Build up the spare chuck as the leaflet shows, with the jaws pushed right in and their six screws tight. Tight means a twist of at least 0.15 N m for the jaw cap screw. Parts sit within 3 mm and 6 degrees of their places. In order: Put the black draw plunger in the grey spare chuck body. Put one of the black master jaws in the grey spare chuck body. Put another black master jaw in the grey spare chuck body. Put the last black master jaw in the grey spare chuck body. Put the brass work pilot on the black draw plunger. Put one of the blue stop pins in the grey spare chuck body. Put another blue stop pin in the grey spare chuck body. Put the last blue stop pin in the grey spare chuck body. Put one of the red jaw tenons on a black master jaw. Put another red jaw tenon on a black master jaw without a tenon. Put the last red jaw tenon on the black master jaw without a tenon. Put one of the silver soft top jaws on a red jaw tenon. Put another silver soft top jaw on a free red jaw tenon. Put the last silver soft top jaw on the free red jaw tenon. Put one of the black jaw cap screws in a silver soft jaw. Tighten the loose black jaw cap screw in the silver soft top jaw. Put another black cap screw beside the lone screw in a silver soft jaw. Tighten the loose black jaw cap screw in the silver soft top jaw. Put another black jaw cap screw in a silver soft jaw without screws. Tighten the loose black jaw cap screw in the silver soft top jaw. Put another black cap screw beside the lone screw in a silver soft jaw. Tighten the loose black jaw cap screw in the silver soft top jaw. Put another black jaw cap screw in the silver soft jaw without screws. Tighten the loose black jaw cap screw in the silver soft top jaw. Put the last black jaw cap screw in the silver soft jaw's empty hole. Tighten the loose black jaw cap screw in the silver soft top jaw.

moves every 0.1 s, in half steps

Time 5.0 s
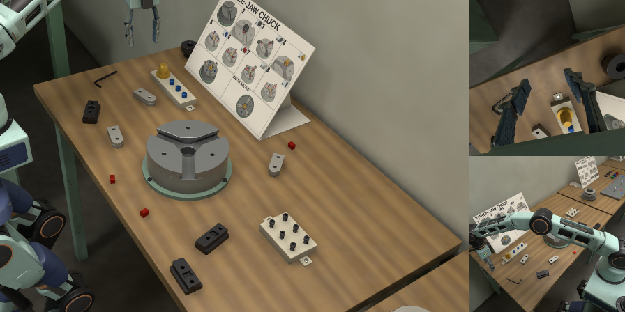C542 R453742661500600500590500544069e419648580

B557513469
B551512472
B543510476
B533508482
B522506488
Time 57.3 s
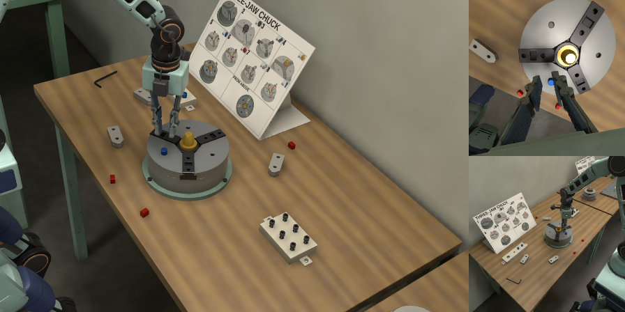C542 R478724530499600501598501479023e419596503

R503466607
R504478617
R503488620
R503494620
R503496620
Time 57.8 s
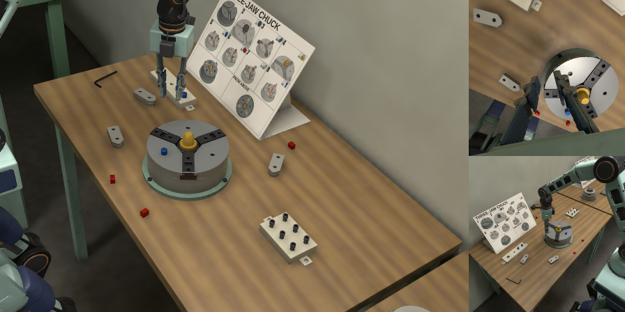C542 R479719562499600500598501479030e421601515

R503500620
R503506620
R503514620e514554571
R503522615
R503536613
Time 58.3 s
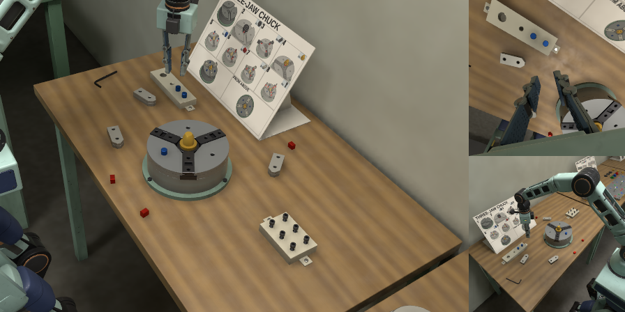C542 R480723594499600500598501479030e426615534

R505552607
R502568589
R502580566
R503578541
R503566518
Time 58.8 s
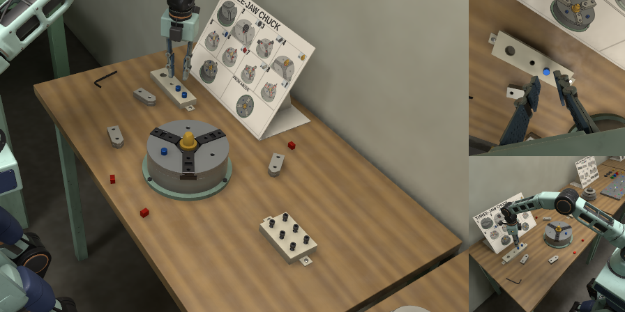C542 R481741613499600499598501480030e431637549

R502544506
R500518500
hold
hold
hold
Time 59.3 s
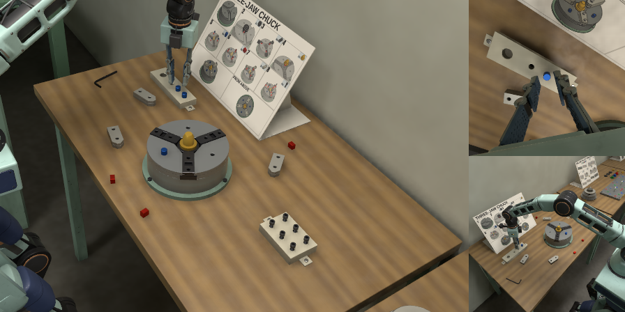C542 R481745613499600500598501480030e431639550

R500514500500500500503
R500526500500500500493
R500528500
R500522500
R500512500
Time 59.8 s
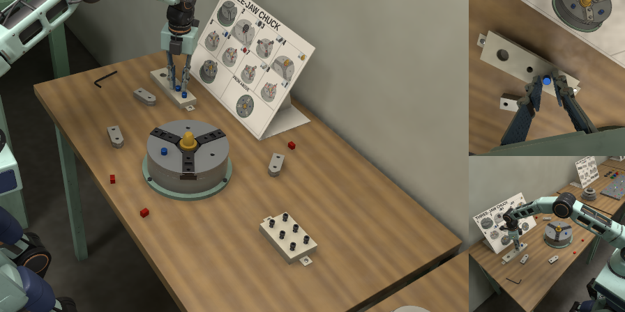C542 R481751613499600500598501480023e432642551

hold
hold
R499500498500500500477
hold
hold
hold
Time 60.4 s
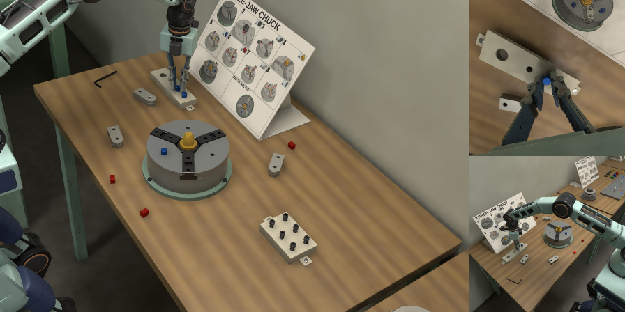C542 R481751613499600500598501480015e432642551

hold
hold
R500472500
R501442496
R505416474
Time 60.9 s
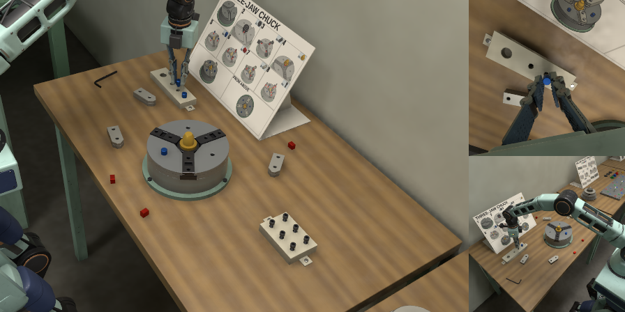C542 R481743612499600501598501480014e431638550

R510412445
R515424415
R520446393
R521470382
R523486375
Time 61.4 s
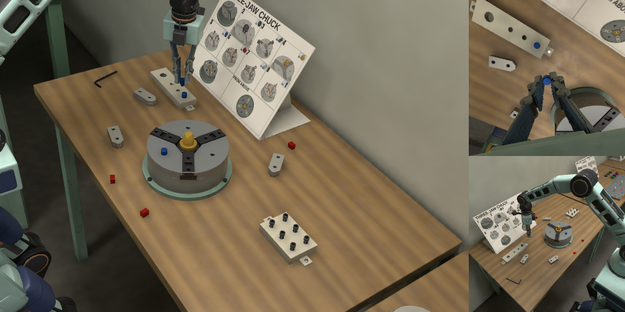C542 R485728586500600501598501480014e430618533

R521496374
R521502376
R522506378
R519508391
R515514419
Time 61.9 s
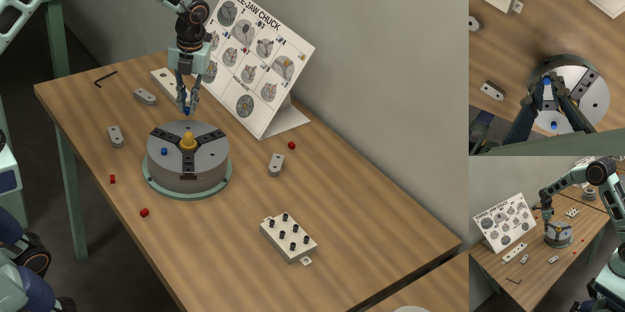C542 R491729554499600501598501479014e430608517

R510520445
R505514474
R502506491
hold
hold
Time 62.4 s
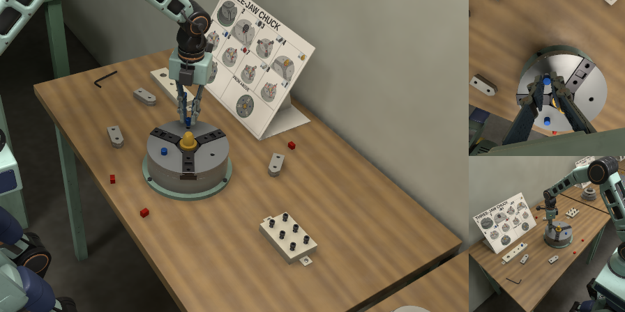C542 R491731549499600501598501479014e432608514

R501502502
R500506500
R500508500
R500510500
R500510500
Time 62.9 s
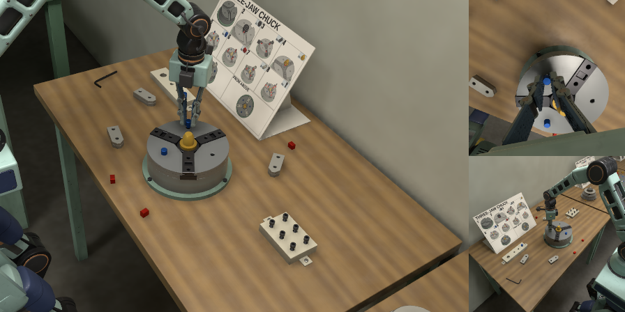C542 R492733549499600501598501479014e432608515

R500510500
R500510500
R500510500
R500508500
hold
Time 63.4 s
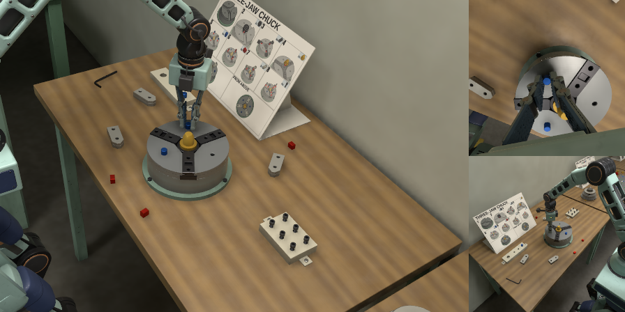C542 R491736549499600501598501479014e433610515

hold
R500502500500500500514
R500502500500500500508
hold
hold
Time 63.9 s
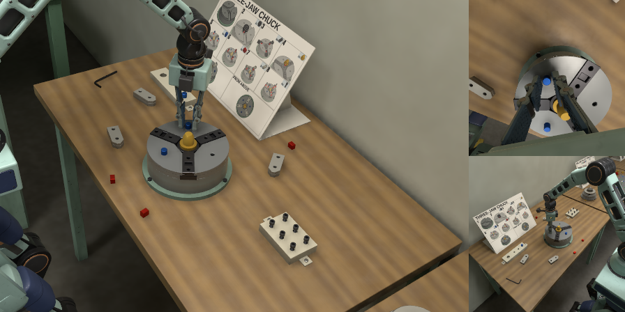C542 R491736549499600501598501479023e433610515

R500496500
R499478504
R499460517
R494460552
R491470586500500500507
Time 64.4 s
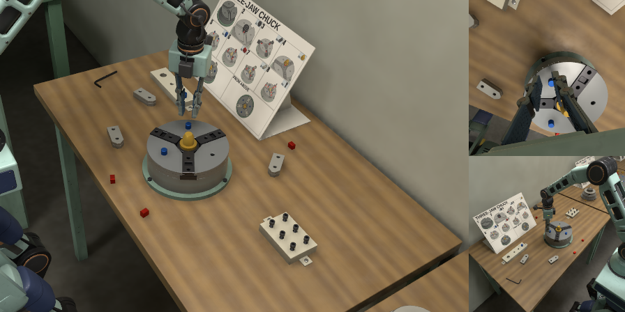C542 R491728557499600501598501479023e431608516

R489484607
R488494613
R487500616
R487506616
R488520611
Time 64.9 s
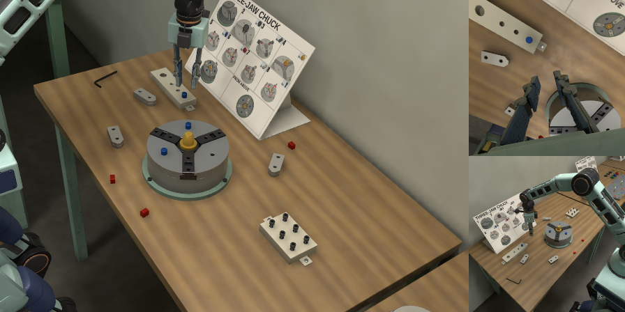C542 R488728587499600500598501479030e431617531

R489536607
R491556588
R495570564
R497564534
R499550513
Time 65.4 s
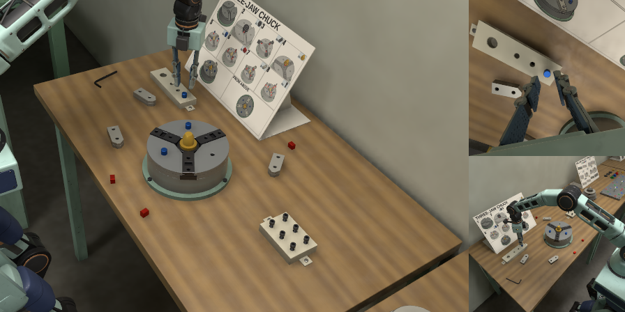C542 R486743605499600500598501479030e434635545

R501526502
hold
hold
hold
R502512499500500500503
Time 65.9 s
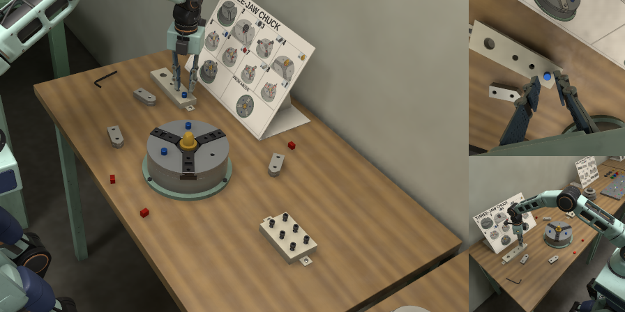C542 R486745605499600501598501479030e434636545

R502526499500500500493
R502530499
R500522500
R500512500
hold
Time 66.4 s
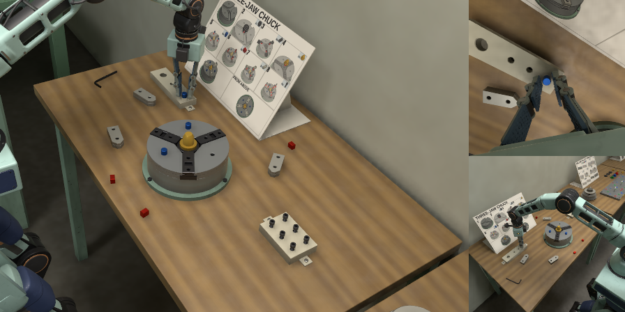C542 R486751605499600500598501479023e435639546

hold
R500500500500500500477
hold
hold
hold
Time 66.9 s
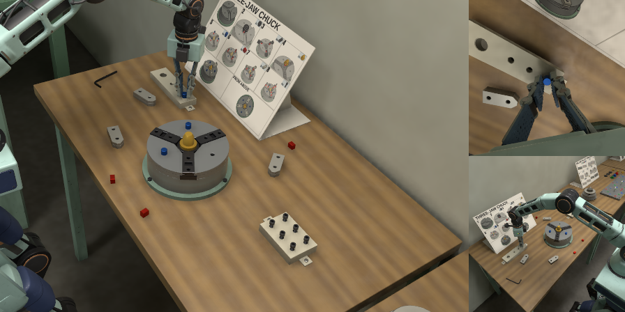C542 R486751605499600500598501479015e436640546

hold
hold
R500474500
R501444496
R505414482
R510404462
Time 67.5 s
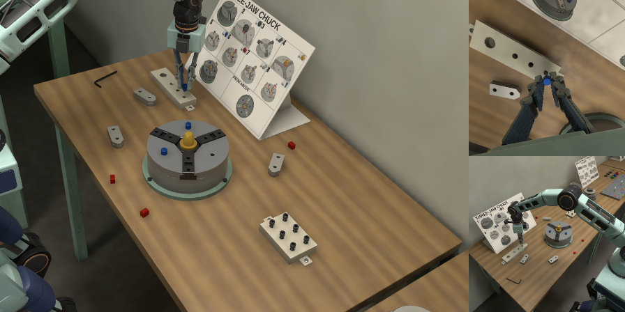C542 R486741603500600501598500479014e434633544

R519406434e487428454
R525422410e489432445
R529444396
R532462385
R535480382
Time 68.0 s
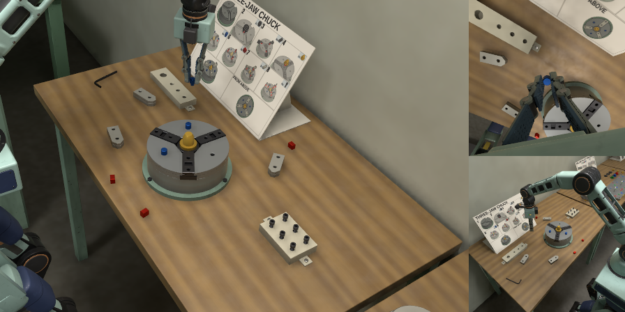C542 R493722579500600501598501479014e431615528

R534490378
R534498378
R534502378
R535508380
R535514382
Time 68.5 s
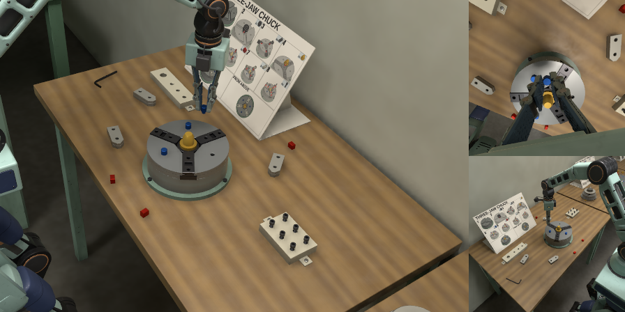C542 R502721547499600501598501479014e434609512

R532524385
R526534401
R518542432
R511540466
R503526487
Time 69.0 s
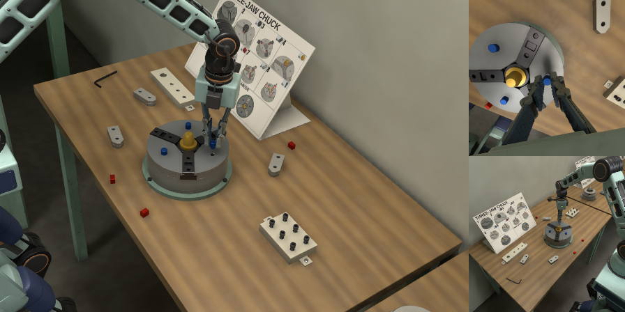C542 R508730525499600501598501479014e439611503

hold
hold
hold
R501500502
R501504502
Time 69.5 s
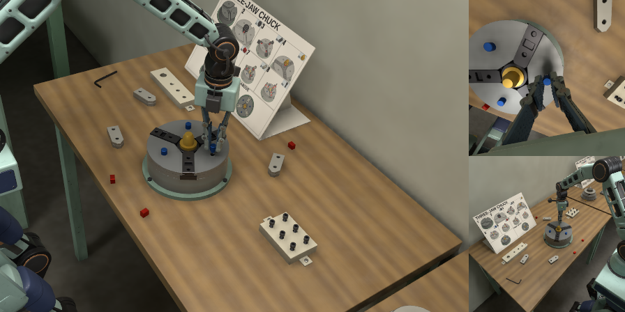C542 R508731524499600501598501479014e440611503

R501508502
R500510500
R500510500
R500510500
R500510500
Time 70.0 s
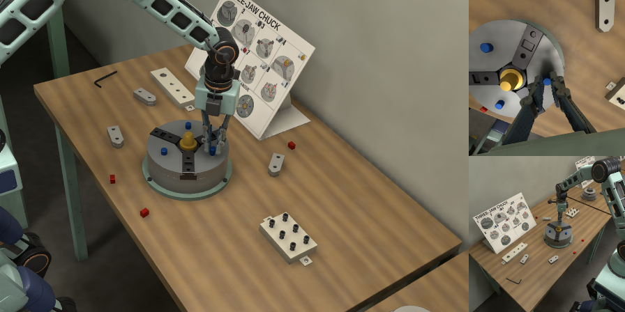C542 R508734524499600501598501479014e441612504

R500510500
R500510500
R500506500
hold
hold
R500502500500500500514
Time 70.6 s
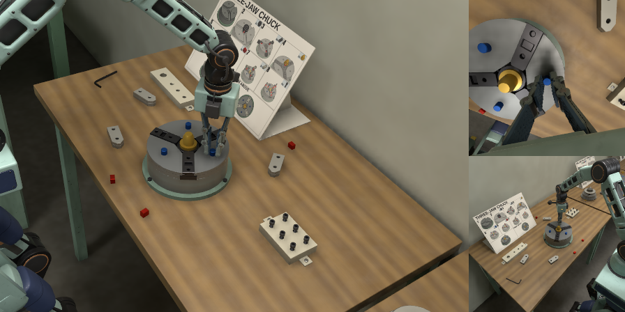C542 R508736524499600501598501479014e441613504

R500502500500500500508
hold
hold
R499488498
R495466495500502500500
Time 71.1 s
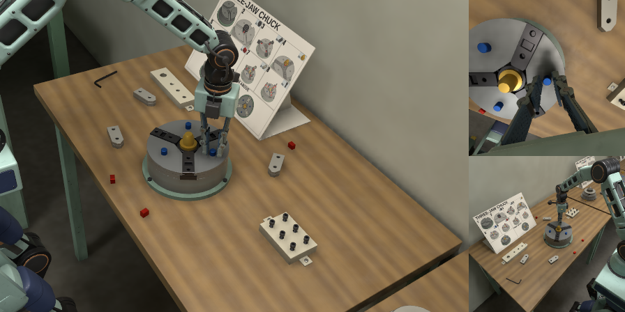C542 R508735524499600501598501479023e441613504

R475458478500508500500
R449466452500516500500
R429478433500522500503
R418486423500528500500
R415496420501530502500
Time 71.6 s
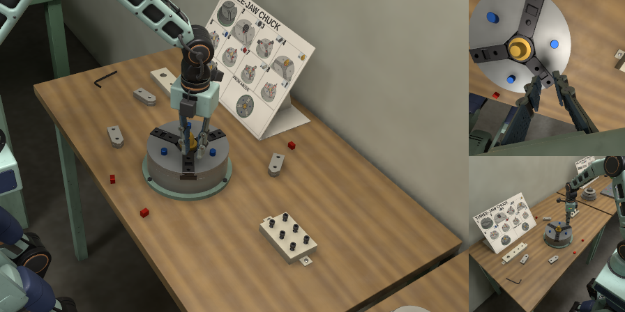C542 R494727511501600501593500463026e428600498

R416506422501530502500
R416524422499532502500
R422544429499530502500
R438564443499528502500
R458580460499526502500
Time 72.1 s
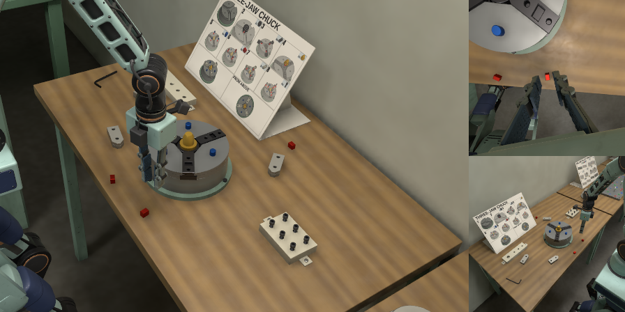C542 R473736492500600501579500439026e420595491

R477578477498518501500
R489564491500512500500
R495540497500506500500
R500516500
hold
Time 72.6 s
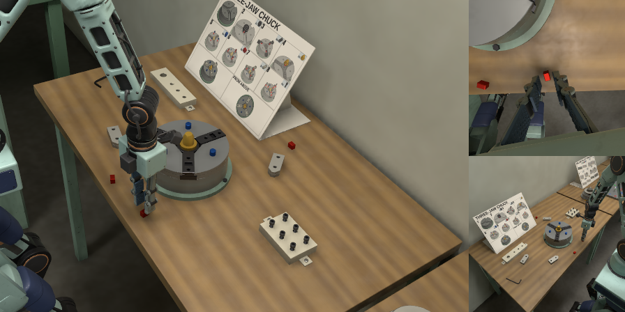C542 R469750489500600501572501431026e430601491

hold
hold
R500510500500500500503
R500522500500500500493
R500524500
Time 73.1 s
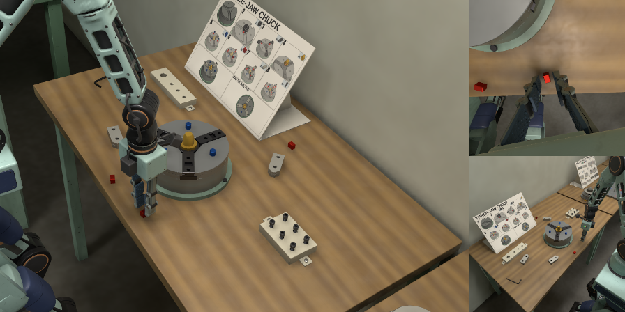C542 R469753489500600501572500431022e432603491

R500518500
R500510500
hold
hold
R500500500500500500481
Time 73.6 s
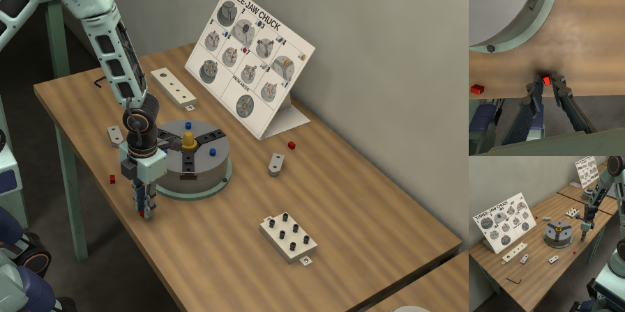C542 R469755489500600501572500431019e434604491

hold
hold
hold
hold
hold
R500478500500506500500
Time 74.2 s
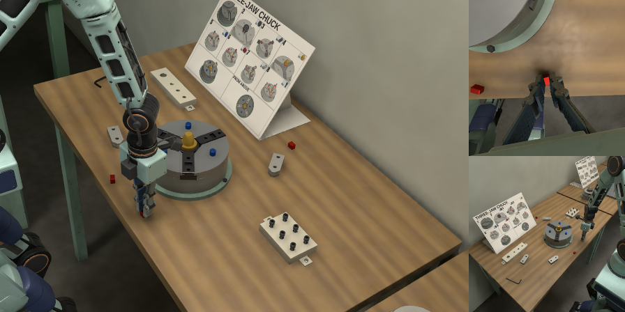C542 R469755489500600501572500431011e434604491

R501452502500512500500
R506426507500524500500
R514412513500534500500
R528408527501542502500
R542416544501548502500
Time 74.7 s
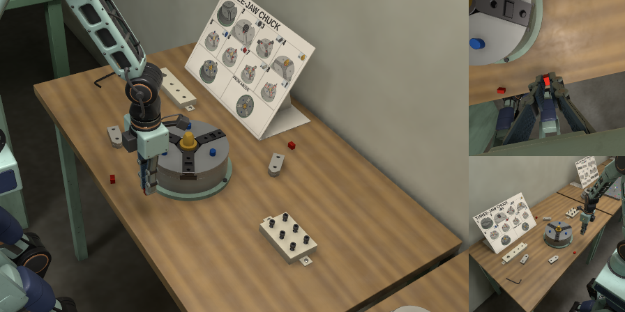C542 R473735492500600501553501415011e420595494

R561446562498550501500
R573474573500548500500e523520554
R573496575500544500500e539530556
R565508567500536500500
R547516547501526498500
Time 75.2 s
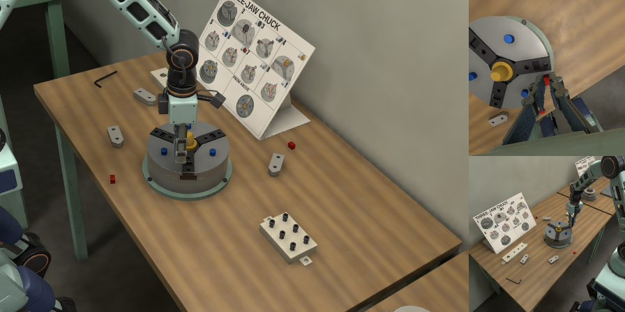C542 R490728509499600499513500401011e425600507

R529522529501516498500
R514514513
hold
R500500500
hold
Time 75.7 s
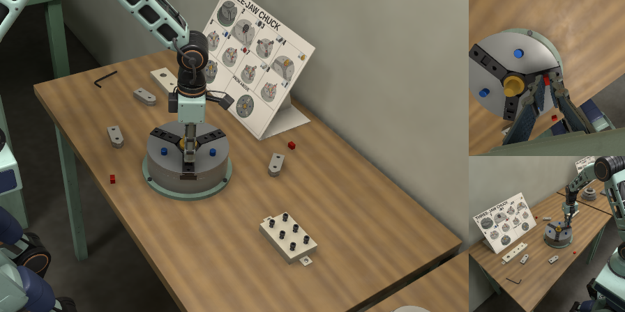C542 R494731513500600500506500400011e428603510

hold
hold
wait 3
R498502499
R499506498500502500500
R500508500
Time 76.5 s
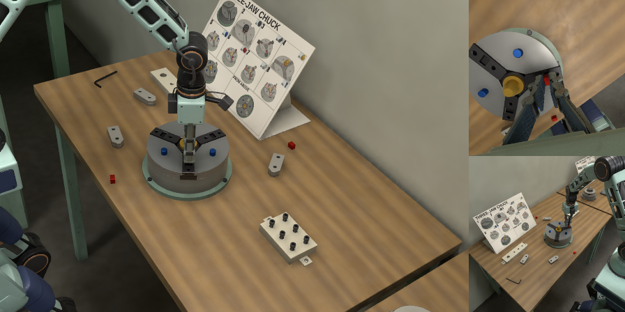C542 R494732513500600500506500400011e428603510

R500508500
R500508500
R500510500
R500510500
R500508500
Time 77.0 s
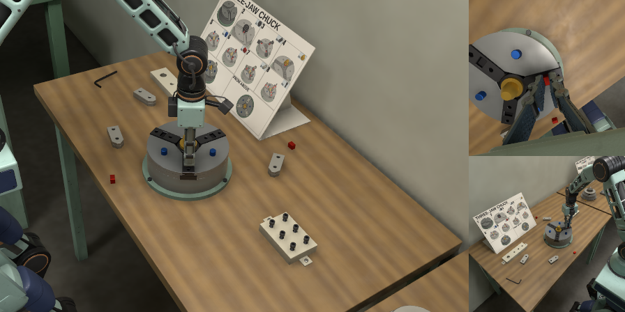C542 R494734513500600500506500400011e430604510

R500506500
hold
hold
R500500500
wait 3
R500500500500500500514
R500500500500500500508
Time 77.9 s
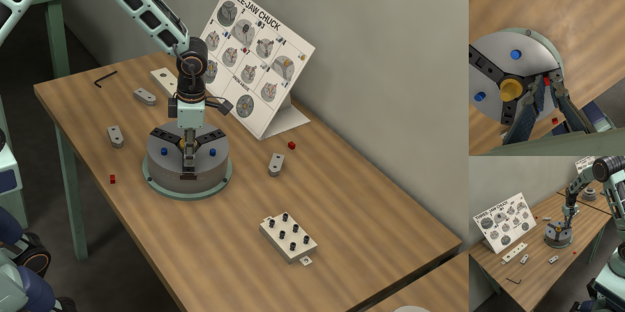C542 R494735513500600500506500400013e430605510

hold
hold
R496492501
R486472502
R463460502500498500500
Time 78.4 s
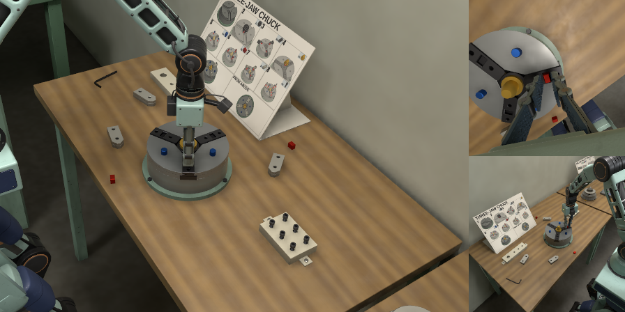C542 R493732513500600500506500400019e428603510

R424466505500494500500
R391480506500492500513
R375492506500492500500
R375506506501490502500
R381528506501490502500
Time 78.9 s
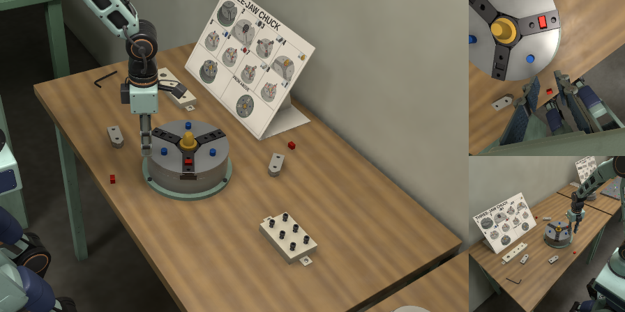C542 R465728515501600501513500401032e408591504

R395552505499490502500
R422578503499492502500
R449588502501494502500
R477574500501496502500
R490552501
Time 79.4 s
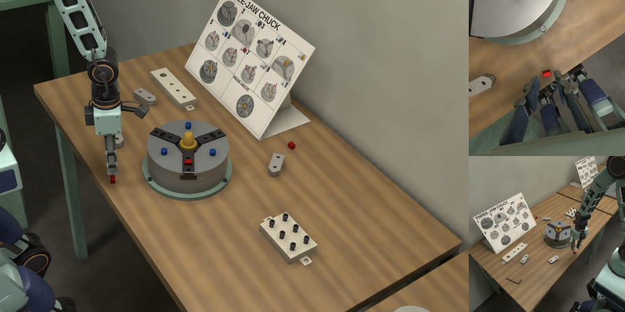C542 R446747515500600500519500402032e414595509

R499524502
R500506500
hold
hold
hold
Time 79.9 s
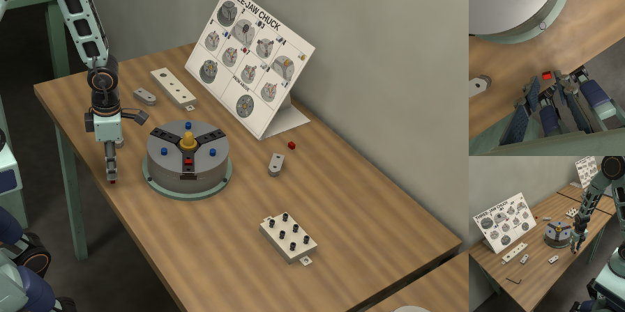C542 R446750516500600500520500402032e418597510

R500510500500500500503
R500520500500500500493
R502524499
R500520500
R500510500
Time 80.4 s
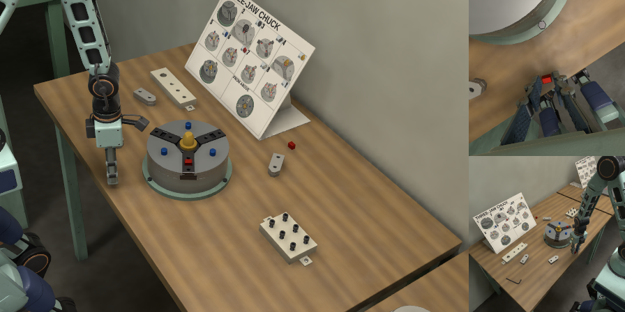C542 R446755515500600500520500402025e422600511

hold
hold
R500500500500500500482
hold
hold
hold
